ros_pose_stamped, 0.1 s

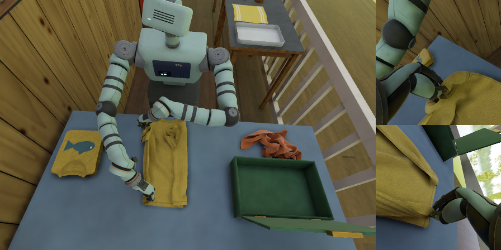R 716 -52 845, 27 -5 -96, 35 94 5, 0, tips 13 35 103, 18 47 105, 3 45 104. L 390 -106 890, 0 0 -100, -5 100 0, 0, tips 14 -35 103, 18 -48 105, 4 -47 104. Base. Camera 875 85 1697, -53 2 -85, -5 100 5
right_pose: {position: {x: 0.7164, y: -0.0521, z: 0.8455}, orientation: {x: 0.178, y: 0.974, z: 0.000, w: 0.139}}
right_gripper: {position: 0.0000}
right_thumb: {thumb_x: 0.0134, thumb_y: 0.0354, thumb_z: 0.1032}
right_index: {index_x: 0.0183, index_y: 0.0471, index_z: 0.1048}
right_middle: {middle_x: 0.0031, middle_y: 0.0454, middle_z: 0.1044}
left_pose: {position: {x: 0.3897, y: -0.1059, z: 0.8896}, orientation: {x: 0.023, y: -1.000, z: 0.000, w: 0.001}}
left_gripper: {position: 0.0000}
left_thumb: {thumb_x: 0.0136, thumb_y: -0.0353, thumb_z: 0.1027}
left_index: {index_x: 0.0175, index_y: -0.0477, index_z: 0.1050}
left_middle: {middle_x: 0.0035, middle_y: -0.0473, middle_z: 0.1043}
base: {forward: 0.0000, left: 0.0000, turn_left: 0.000}

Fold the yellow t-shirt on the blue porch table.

right_pose: {position: {x: 0.7163, y: -0.0523, z: 0.8454}, orientation: {x: 0.178, y: 0.974, z: 0.000, w: 0.140}}
right_thumb: {thumb_x: 0.0134, thumb_y: 0.0404, thumb_z: 0.1013}
right_index: {index_x: 0.0174, index_y: 0.0431, index_z: 0.1035}
right_middle: {middle_x: 0.0032, middle_y: 0.0448, middle_z: 0.1042}
left_pose: {position: {x: 0.3898, y: -0.1132, z: 0.8772}, orientation: {x: 0.023, y: -1.000, z: 0.002, w: 0.001}}
left_thumb: {thumb_x: 0.0148, thumb_y: -0.0492, thumb_z: 0.0967}
left_index: {index_x: 0.0168, index_y: -0.0357, index_z: 0.1000}
left_middle: {middle_x: 0.0037, middle_y: -0.0428, middle_z: 0.1023}
base: {forward: -0.0001, left: -0.0002, turn_left: 0.000}
